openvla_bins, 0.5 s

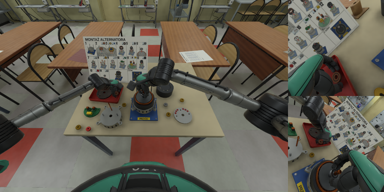R -4 -16 518, 0 62 78, -49 -68 54, 24, tips 14 25 124, 24 62 125, 6 65 125, -10 43 56, -22 42 51. L -182 -20 693, 0 63 78, -18 76 -62, 35, tips 14 -22 124, 24 -71 125, 6 -74 125, -10 -42 58, -22 -41 52. Base. Head 0 48. Camera 1365, 0 -63 -78

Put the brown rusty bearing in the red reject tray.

129 131 132 128 128 128 23 128 130 127 128 128 128 129 127 128 128 128 128 128 128 128 127 91 82 128 128 128 131 128 127 129 128 129 129 129 130 129 128 129 132 128 129 132 128 128 128 128 128
